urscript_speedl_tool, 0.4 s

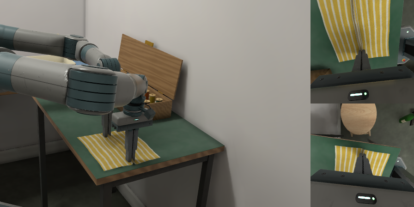R -36 609 1018, 0 100 0, -85 0 -52, 2. L -137 609 1183, 0 100 0, -85 0 -52, 2. Base. Camera 1382, 3 37 93, 100 -8 0

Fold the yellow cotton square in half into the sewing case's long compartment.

speedl(in_tool([0.001, -0.001, -0.037, -0.01, 0.00, 0.00]), a=5) # right
rq_move(249) # right
speedl(in_tool([0.001, 0.000, -0.039, 0.00, 0.00, 0.00]), a=5) # left
rq_move(249) # left
set_base([0.000, 0.000, 0.000])
